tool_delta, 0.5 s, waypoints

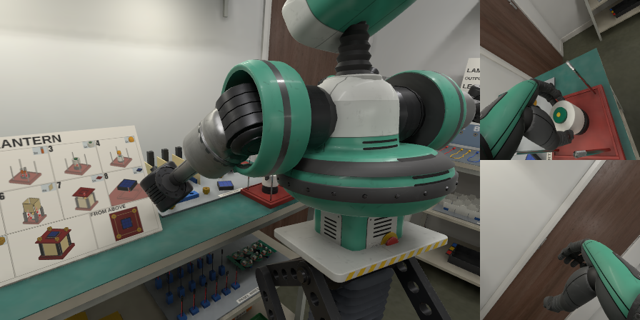R 351 84 1178, -26 77 59, -32 -64 70, 71, tips 15 4 125, 21 90 125, 4 90 125, -12 90 122, -27 91 109. L 121 329 893, -1 100 1, -50 1 -87, 50, tips 15 -15 124, 24 -80 125, 6 -80 125, -10 -43 56, -22 -42 51. Base. Camera 416, 1 30 95, 100 -4 0

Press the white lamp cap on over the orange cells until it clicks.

R500500500t500501500i500500500m500500500r500499500l500502500 L500500512500499500486t503468492i498517497m500517496r500501500l500500500 B500500500
